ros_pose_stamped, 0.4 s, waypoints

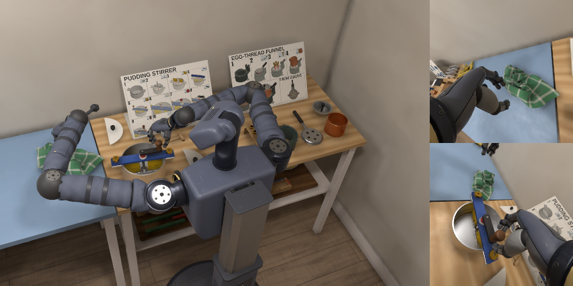R 449 78 173, 2 4 -100, 80 59 4, 37, tips 15 21 124, 23 73 125, 7 73 125, -10 41 65, -22 39 58. L 570 413 202, 0 0 -100, -87 -50 0, 35, tips 15 -22 124, 24 -72 125, 6 -72 125, -10 -40 66, -21 -40 59. Base. Camera -761 517 1520, 60 -35 -72, -45 -89 6
right_pose: {position: {x: 0.4492, y: 0.0776, z: 0.1729}, orientation: {x: 0.450, y: 0.893, z: 0.022, w: 0.000}}
right_gripper: {position: 0.0366}
right_thumb: {thumb_x: 0.0148, thumb_y: 0.0212, thumb_z: 0.1242}
right_index: {index_x: 0.0235, index_y: 0.0728, index_z: 0.1252}
right_middle: {middle_x: 0.0065, middle_y: 0.0728, middle_z: 0.1247}
right_ring: {ring_x: -0.0098, ring_y: 0.0412, ring_z: 0.0645}
right_little: {little_x: -0.0217, little_y: 0.0394, little_z: 0.0584}
left_pose: {position: {x: 0.5697, y: 0.4127, z: 0.2018}, orientation: {x: 0.866, y: -0.501, z: 0.000, w: 0.002}}
left_gripper: {position: 0.0348}
left_thumb: {thumb_x: 0.0148, thumb_y: -0.0220, thumb_z: 0.1241}
left_index: {index_x: 0.0241, index_y: -0.0717, index_z: 0.1255}
left_middle: {middle_x: 0.0063, middle_y: -0.0719, middle_z: 0.1251}
left_ring: {ring_x: -0.0100, ring_y: -0.0399, ring_z: 0.0661}
left_little: {little_x: -0.0212, little_y: -0.0395, little_z: 0.0594}
base: {forward: 0.0000, left: 0.0000, turn_left: 0.000}

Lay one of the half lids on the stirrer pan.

right_pose: {position: {x: 0.4464, y: 0.0611, z: 0.2010}, orientation: {x: 0.473, y: 0.881, z: 0.022, w: 0.001}}
right_gripper: {position: 0.0284}
right_thumb: {thumb_x: 0.0158, thumb_y: 0.0282, thumb_z: 0.1232}
right_index: {index_x: 0.0235, index_y: 0.0698, index_z: 0.1252}
right_middle: {middle_x: 0.0065, middle_y: 0.0698, middle_z: 0.1247}
right_ring: {ring_x: -0.0099, ring_y: 0.0404, ring_z: 0.0653}
right_little: {little_x: -0.0209, little_y: 0.0394, little_z: 0.0597}
left_pose: {position: {x: 0.5697, y: 0.4126, z: 0.2017}, orientation: {x: 0.866, y: -0.501, z: 0.000, w: 0.002}}
left_gripper: {position: 0.0349}
left_thumb: {thumb_x: 0.0149, thumb_y: -0.0219, thumb_z: 0.1241}
left_index: {index_x: 0.0241, index_y: -0.0718, index_z: 0.1254}
left_middle: {middle_x: 0.0063, middle_y: -0.0720, middle_z: 0.1251}
left_ring: {ring_x: -0.0101, ring_y: -0.0398, ring_z: 0.0661}
left_little: {little_x: -0.0209, little_y: -0.0396, little_z: 0.0594}
